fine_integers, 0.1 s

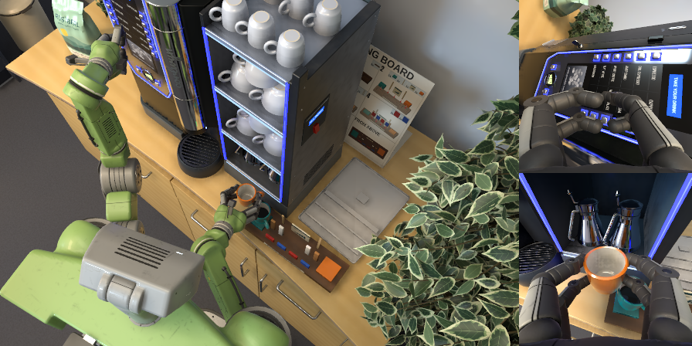R 479 66 150, 91 7 -40, 8 -100 0, 50, tips 19 -32 146, 18 34 147, -18 31 146, -18 -30 146. L 565 472 538, 83 39 -41, 40 9 91, 0, tips 1 0 147, 18 -11 108, -18 -11 108, -18 11 108. Base. Camera -19 -275 1493, 39 23 -89, 47 -88 -2
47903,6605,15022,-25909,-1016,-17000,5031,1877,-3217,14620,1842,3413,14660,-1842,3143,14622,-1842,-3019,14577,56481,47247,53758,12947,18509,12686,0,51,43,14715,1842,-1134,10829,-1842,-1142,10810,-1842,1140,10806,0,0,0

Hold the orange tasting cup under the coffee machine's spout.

48995,12166,14546,-25660,-1706,-16817,3534,1863,-1598,14196,1842,917,13963,-1842,901,13933,-1842,-932,13957,56491,47258,53750,12950,18502,12678,0,19,115,14706,1842,-1200,10889,-1842,-1167,10819,-1842,1165,10818,2,1,-2
